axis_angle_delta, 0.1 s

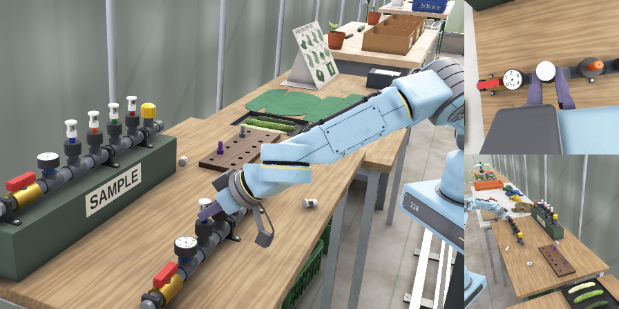R 798 86 113, 52 -52 -67, -70 -71 1, 17. Base. Camera 1078 882 571, -35 -86 -37, -93 36 5

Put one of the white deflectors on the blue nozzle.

position: -0.1 0.0 0.1; rotation: 0.71 0.70 -0.01 0.7; gripper: 0.0
base: 0.0 0.0 0.0
